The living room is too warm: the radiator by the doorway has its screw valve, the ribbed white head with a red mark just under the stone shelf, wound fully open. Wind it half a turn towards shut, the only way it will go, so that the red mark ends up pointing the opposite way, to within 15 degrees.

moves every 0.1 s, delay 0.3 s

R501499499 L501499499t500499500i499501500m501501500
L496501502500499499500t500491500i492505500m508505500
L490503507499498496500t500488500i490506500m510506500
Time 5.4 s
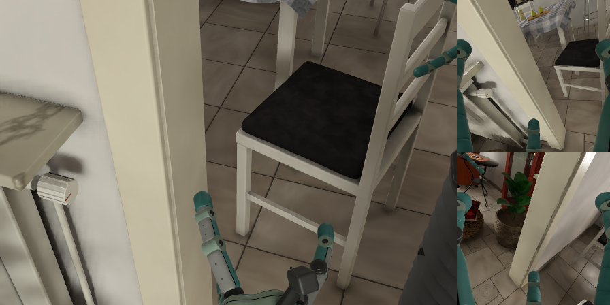C542 R587615445408507461463523590142t500418647i571541647m429541647e683653431 L505617340496507600599486505142t500582647i571459647m429459647e557662275

L481507514498497493500t500489500i490505500m510505500
L474510519497496491500t500492500i490505500m509505500
L469513522497494491500t500494500i490505500m510505500
L467515524498493491500t500495500i490506500m510506500
L466517526498492491500t500495500i491506500m510506500e482507519
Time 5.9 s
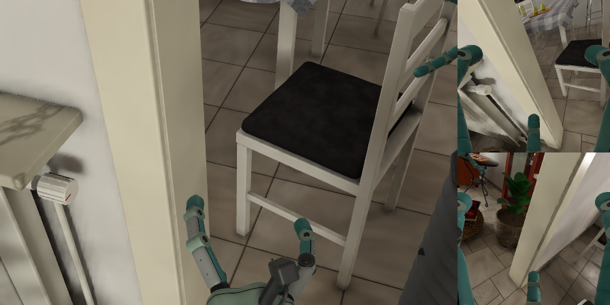C542 R587615445408507461463523590142t500418647i571541647m429541647e683653431 L499620344494509599598479508121t500569647i559466647m441466647e553662276

L466518527498491492500t500493500i490506500m510506500e484509522
L467519527499489493500t500492500i490506500m510506500e487510525
L468520527500488494500t500492500i490506500m510506500e492511526
L469520527501488496500t500492500i490506500m510506500e496512530
L469521526501487497500t500491500i496503500m504503500e499513533
